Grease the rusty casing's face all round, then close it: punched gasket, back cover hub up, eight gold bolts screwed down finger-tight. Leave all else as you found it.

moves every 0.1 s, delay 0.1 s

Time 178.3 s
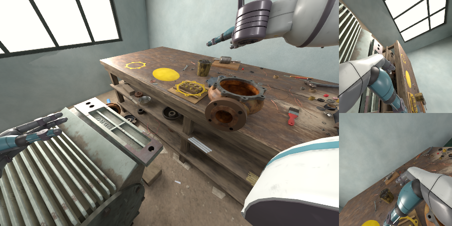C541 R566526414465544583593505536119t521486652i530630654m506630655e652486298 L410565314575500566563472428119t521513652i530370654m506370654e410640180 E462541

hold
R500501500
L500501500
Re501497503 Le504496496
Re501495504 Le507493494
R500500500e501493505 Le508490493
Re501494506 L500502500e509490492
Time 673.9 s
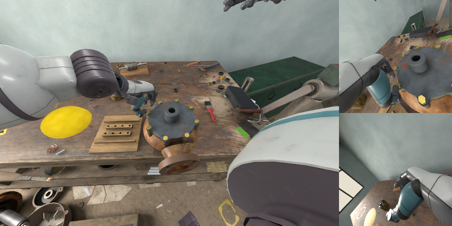C548 R572511419412538471469502595084t521506653i530610655m506610655e621453305 L476587339502600504453505412014t524465633i526417635m508446593e368519249 E462548

L500510498500498500500
L500513498500497500500
L500511500
L500507500
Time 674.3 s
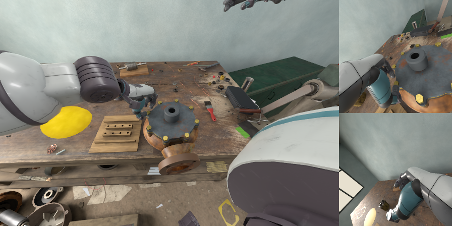C548 R572511419412538471469502595084t521506653i530610655m506610655e621453306 L476591338502600504456504411014t524465633i526417635m508446593e368522250 E462548

L500503500500499500500
hold
hold
hold
Lt500497500i500503500
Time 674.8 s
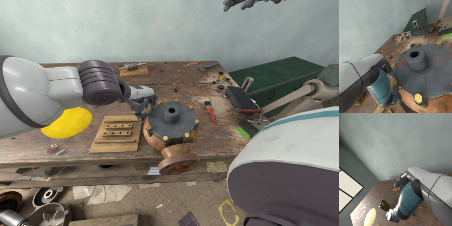C548 R572511419412538471469502595084t521506653i530610655m506610655e621453306 L476592338502600504456504410014t524465633i526417635m508446593e368523250 E462548

Lt500496500i501505500
hold
Li501505500
Lt500499500i500505500
Lt500499500
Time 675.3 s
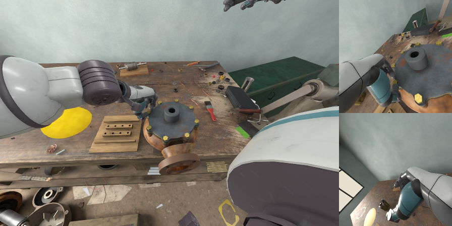C548 R572511419412538471469502595084t521506653i530610655m506610655e621453305 L476592338502600504456504410007t525461633i527423635m508446593e368523250 E462548

Lt499498500i500505500
Lt500496500i501505500
Lt500496500i500502500
Lt500500499i500501500
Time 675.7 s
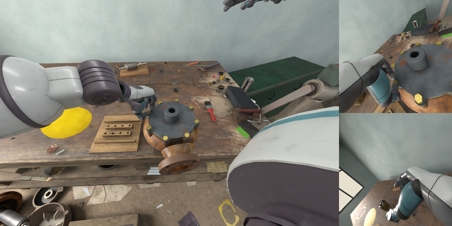C548 R572511419412538471469502595084t521506653i530610655m506610655e621453305 L476592338502600504456504410002t524459634i527428636m508446593e368523250 E462548

Lt501493496i501507496m500500498
Lt502486493i503514492m500501496
Lt502481490i504519488
Lm500500496
L500501500500506500500t503480490i504520488m500500496
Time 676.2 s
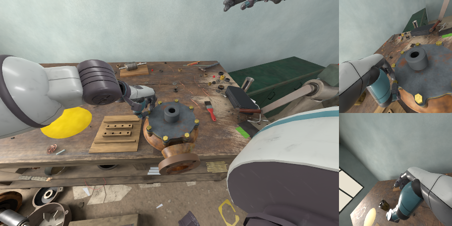C548 R572511419412538471469502595084t521506653i530610655m506610655e621453305 L476592338502600504456504410001t524459633i528427636m508446590e368523250 E462548

L500502500500517500500m500500496
L500502500499526500500m500500496e500488497
L500502500499530500500
L501502501500530500500t503481490m500500496
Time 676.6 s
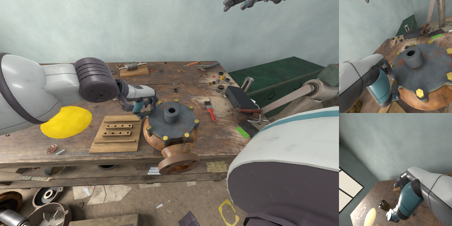C548 R572511419412538471469502595084t521506653i530610655m506610655e621453306 L476592338503600503435504424002t524458633i527427636m509446585e368520249 E462548

L501502501500530500500e500529506
L501502501499529500500m500500496
L501502500499521499500
L501502500500510499500m500499498
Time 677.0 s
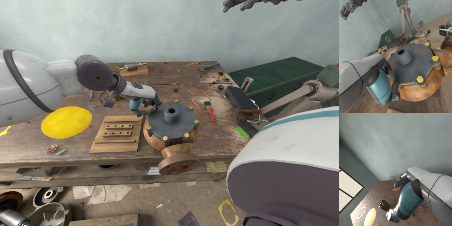C548 R572511419412538471469502595084t521506653i530610655m506610655e621453306 L476593339504600502411505455002t524459633i527427636m509446580e368531252 E462548

L500502500500503500500
L500502500
hold
L500502500500503500500
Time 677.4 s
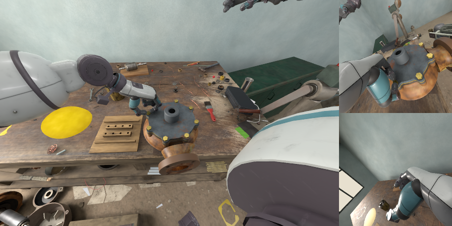C548 R572511419412538471469502595084t521506653i530610655m506610655e621453306 L476593339505600502409505460002t524459633i527427636m509445579e368532253 E462548

L501502500500514500500
L501502501499526500500
L501502501499536501500e518523525
L502502501499540501500
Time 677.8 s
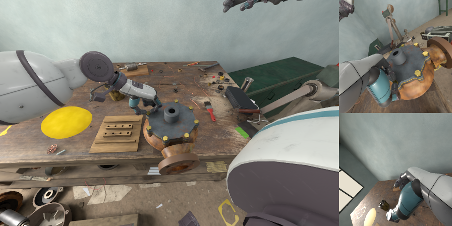C548 R572511419412538471469502595084t521506653i530610655m506610655e621453306 L476593339505600500402505482002t524459633i527427636m509445579e372539258 E462548

L502502500499538500500e525513531
L501502500499530500500
L501502500499517500500
hold
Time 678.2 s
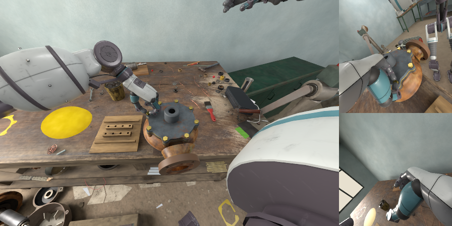C548 R572512419412538471469502595084t521506653i530610655m506610655e621453306 L477593339505600498404505528002t526459633i527428636m509445579e380543267 E462548

hold
L500502499500501501500
hold
L501502499500508500500
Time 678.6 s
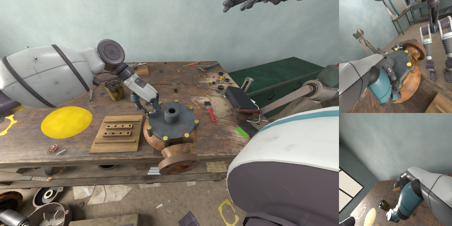C548 R572512419412538471469502595084t521506653i530610655m506610655e621453306 L477593339505600498405505530002t527459633i527428636m509445579e380543268 E462548

L501502499500517500500
L501502499499526500500e521502521
L501502499499533501500
L501502499499533501500
